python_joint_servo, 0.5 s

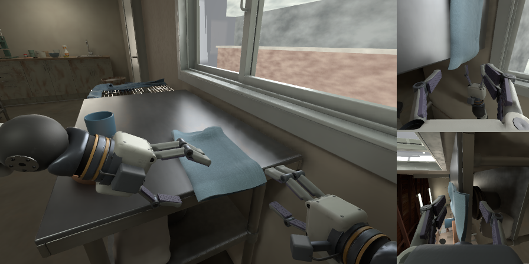R joints 93 49 94 129 4 42 -14, 488 -16 4, 75 63 -21, -16 -13 -98, 72. L joints 124 82 90 141 83 41 113, 399 151 53, 60 -60 -53, 38 -37 85, 90. Torso joints 391. Head 21 25. Camera 143 32 285, 85 32 -43, 35 -94 0
right.servo_j([1.617, 0.852, 1.643, 2.255, 0.067, 0.726, -0.247])
right.gripper.move(0.072)
left.servo_j([2.162, 1.437, 1.572, 2.466, 1.446, 0.723, 1.964])
left.gripper.move(0.090)
torso.move(0.391)
head.move(0.360, 0.441)

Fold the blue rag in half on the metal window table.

right.servo_j([1.626, 0.774, 1.637, 2.185, 0.068, 0.733, -0.246])
left.servo_j([2.094, 1.392, 1.509, 2.451, 1.287, 0.663, 2.030])
left.gripper.move(0.062)
